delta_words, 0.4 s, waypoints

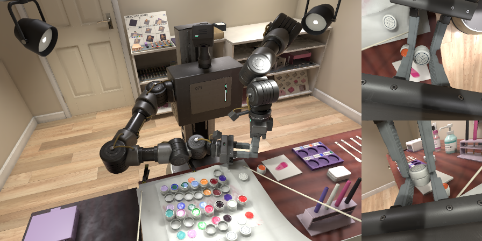R 220 561 590, 98 0 -20, -20 2 -98, 30. L 220 533 590, 0 100 0, 24 0 97, 30. Base. Camera 623, -5 57 82, 100 8 0

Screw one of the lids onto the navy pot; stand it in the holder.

R right 0 tipaway 0 close 29 L left 1 cw 51 close 29 B500500500
